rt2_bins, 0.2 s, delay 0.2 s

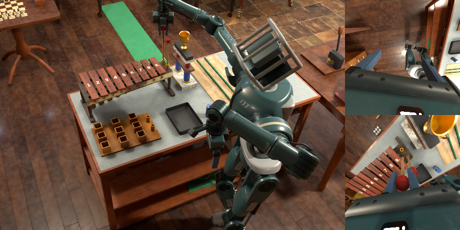R 406 -643 403, 0 2 -100, -99 10 0, 26. L 292 297 509, 0 0 -100, 0 -100 0, 110. Base. Camera 532 1145 1577, -8 -70 -71, -100 8 2

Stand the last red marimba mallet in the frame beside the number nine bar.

0 127 126 120 127 128 128 255 128 128 128 128 128 128 0 128 128 128
